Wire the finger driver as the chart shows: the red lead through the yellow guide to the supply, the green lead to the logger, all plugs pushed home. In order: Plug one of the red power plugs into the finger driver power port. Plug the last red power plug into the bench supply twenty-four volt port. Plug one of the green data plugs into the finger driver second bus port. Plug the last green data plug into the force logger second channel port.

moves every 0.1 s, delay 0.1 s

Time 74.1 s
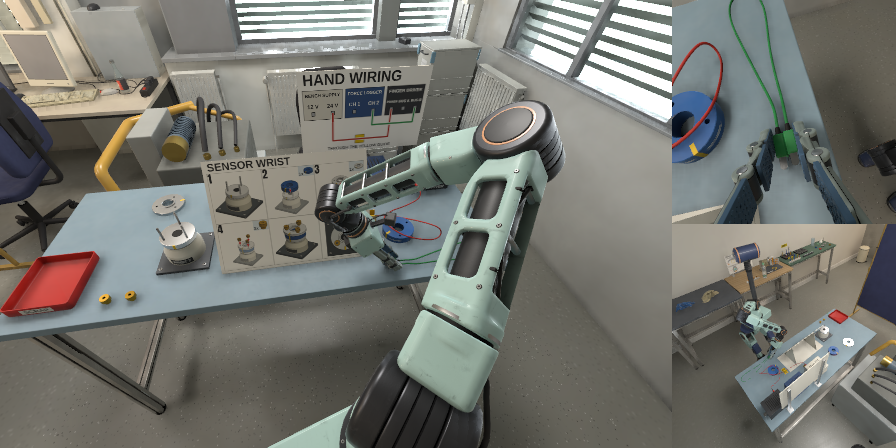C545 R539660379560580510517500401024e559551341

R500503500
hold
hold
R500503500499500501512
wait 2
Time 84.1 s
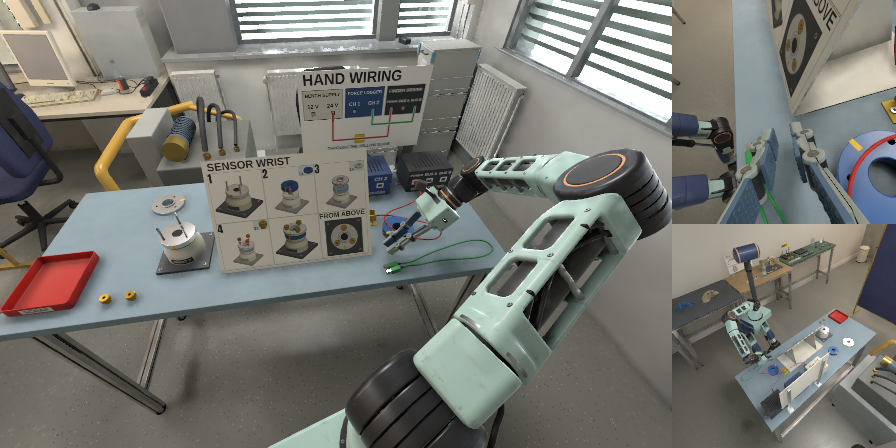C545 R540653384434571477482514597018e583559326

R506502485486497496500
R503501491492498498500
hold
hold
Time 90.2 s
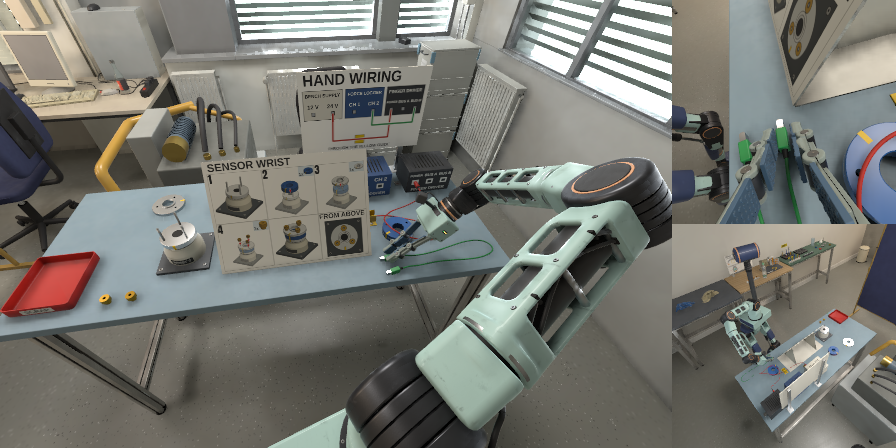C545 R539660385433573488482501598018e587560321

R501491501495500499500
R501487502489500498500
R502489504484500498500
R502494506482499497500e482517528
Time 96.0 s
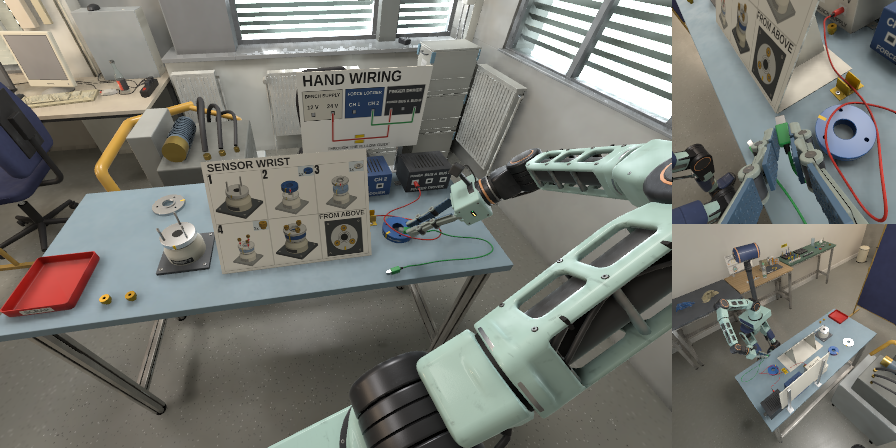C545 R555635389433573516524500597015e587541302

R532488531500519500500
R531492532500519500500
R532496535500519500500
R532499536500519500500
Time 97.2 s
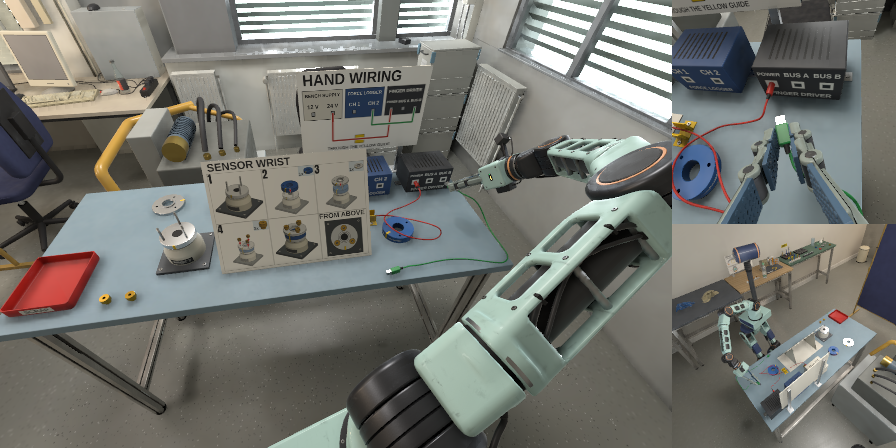C545 R594638434467573560588501547015e585553319

R510526535500519499500
R505525532500517499500
R501521526500514499500
R499516519500510500500
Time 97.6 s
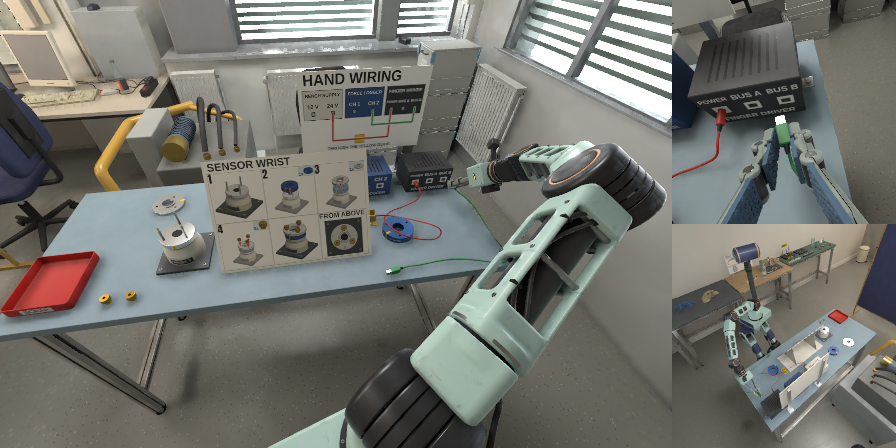C545 R598648448484573566597501523015e579559329

R498509510500506500500
hold
hold
hold
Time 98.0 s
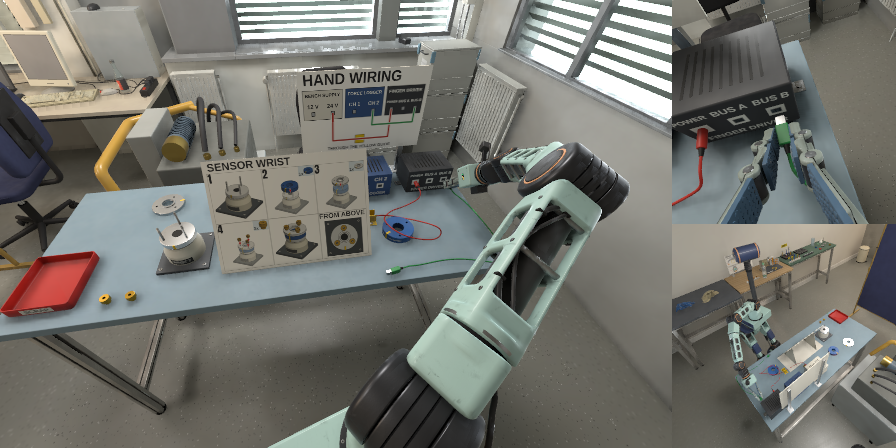C545 R598651452489573567599500516015e578560332

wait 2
R498501503
R496501505
R497501505
R499500504
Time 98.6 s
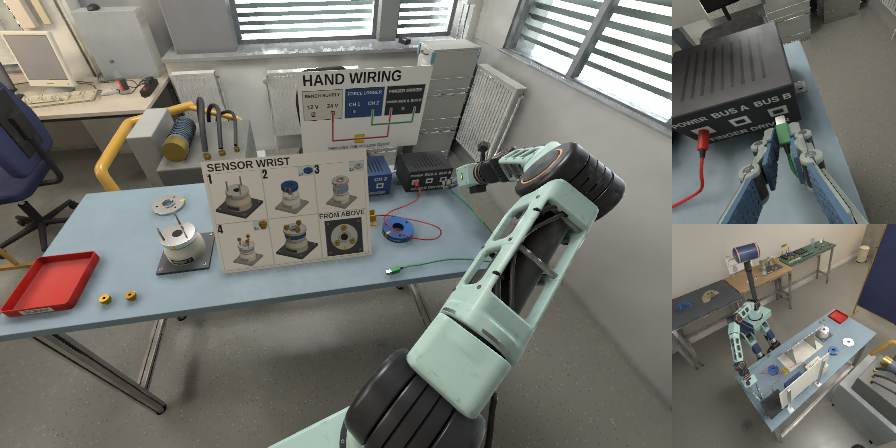C545 R597652453488573567599500516015e577561333

R499500505
R499499506
R499499506
R498501508
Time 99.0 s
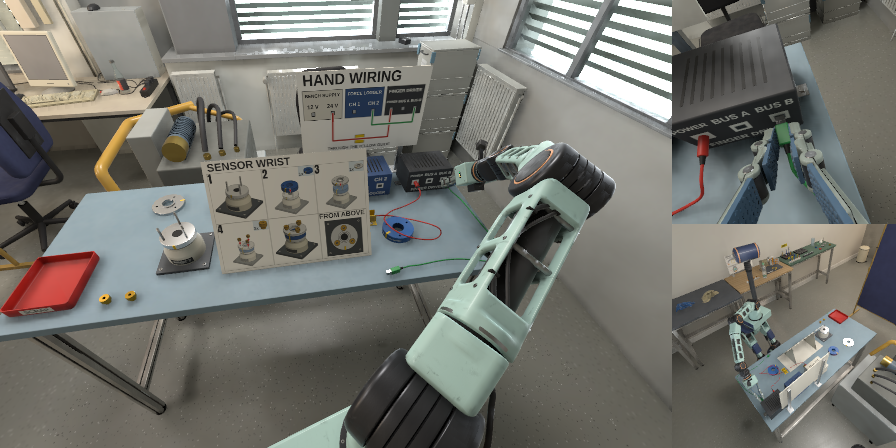C545 R596651456489573567599500516015e575562335

R497500513501500500500
R496501516
R497502514
hold
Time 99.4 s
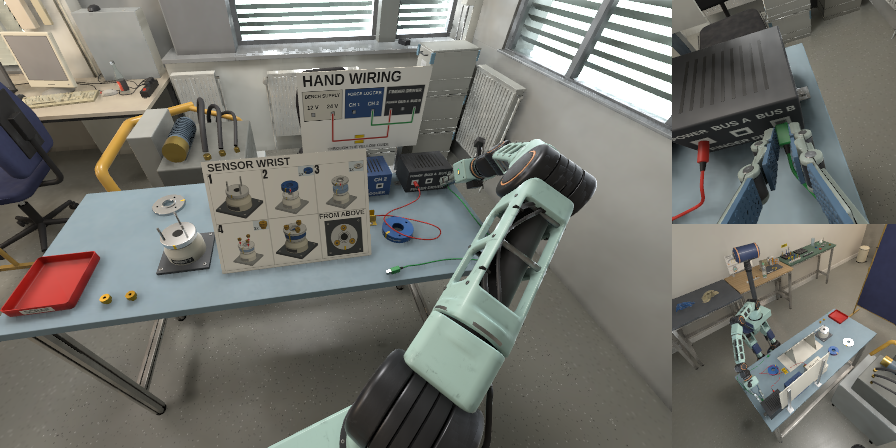C544 R596651459489575566599500517015e573565339

R499502505
R499501501502500500500
R499500499
R500500498
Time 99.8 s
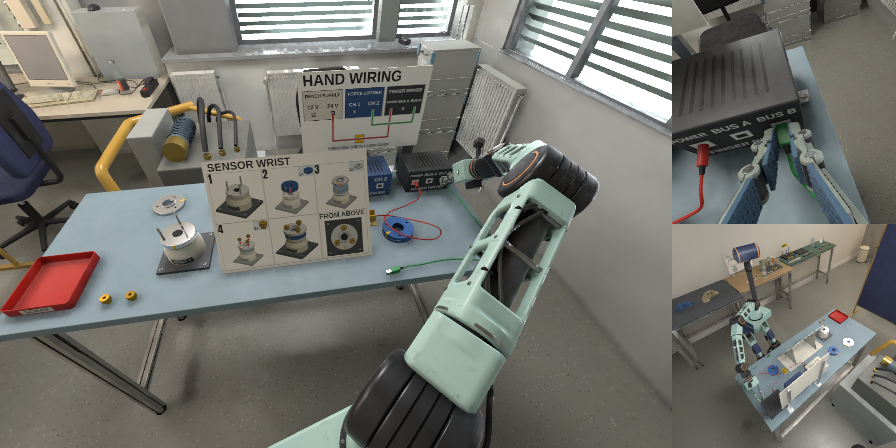C545 R596652458489573567599500516015e574564336

R500500498
hold
hold
R500500498500500500513
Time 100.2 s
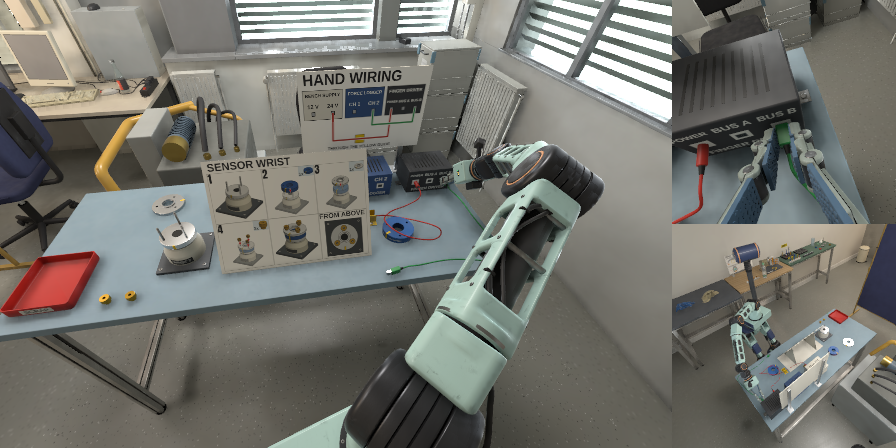C545 R596652457489573568599500516015e574564336

hold
hold
hold
R500496496
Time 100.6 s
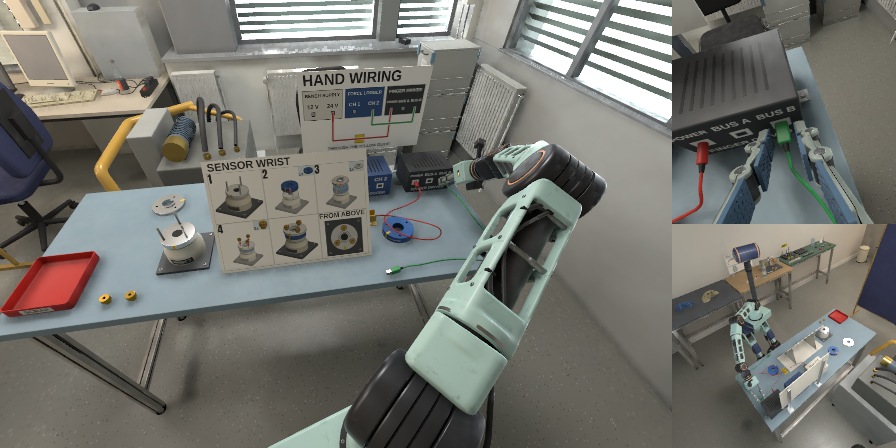C545 R596652457489573568599500516028e575563336

R501488490e506487489
R501479481500497500500
R500475472500494500500
R497478466500489500500
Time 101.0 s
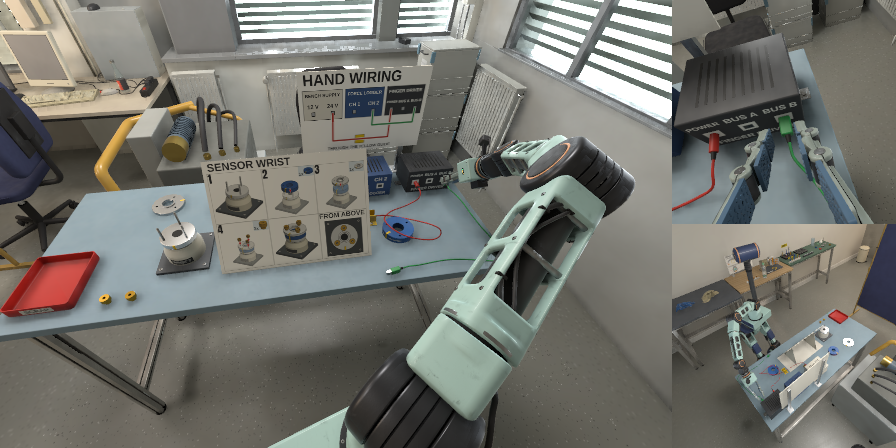C545 R596643448485573567598499522028e578555328

R492485464499485500500
R490492465499482500500
R488497467500481500500
R488499469500481500500
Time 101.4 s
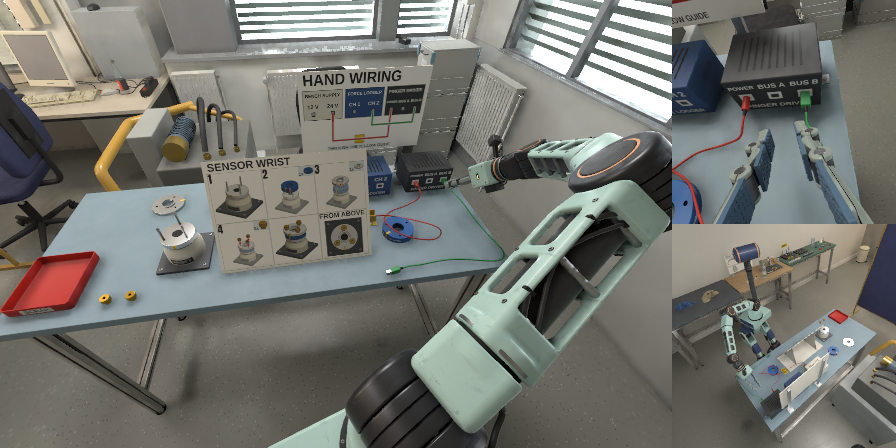C545 R592640434471573562590499543028e585550317

R487500470499481500500
R486500470499481501500
R485500470499481501500
R485501470500481500500e508504491
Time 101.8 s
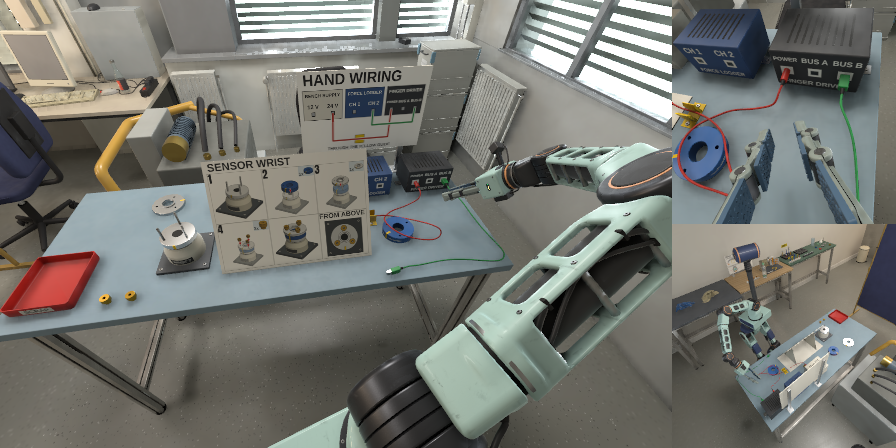C545 R585640419454574550573499568028e588550311

R484501471500480500500e507505492
R484502472499481500500e505505495
R482503472499481500500
R481503473500481500500
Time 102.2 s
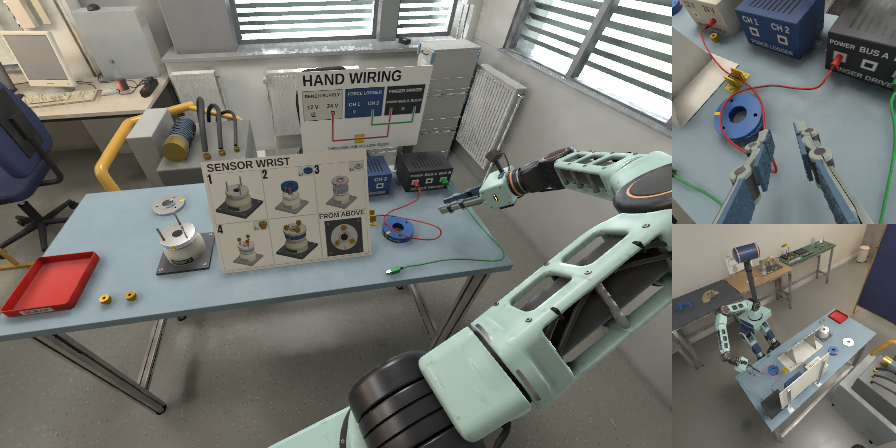C545 R579640409444574537554499584028e591551308

R481503473500481500500
R480503474499481500500
R479504474499482499500
R478505475500482500500
